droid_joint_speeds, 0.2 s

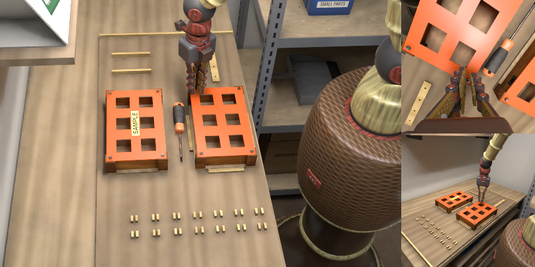R joints 46 11 36 98 0 34 -145, 384 -361 88, 0 0 -100, 99 16 0, 8. Torso joints 296. Base. Camera 978 623 1208, -35 -55 -75, -87 48 5

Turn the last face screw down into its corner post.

[-0.02, 0.01, -0.01, -0.02, 0.01, 0.03, 2.24, 1.00, 0.000, 0.000, 0.000, 0.00]
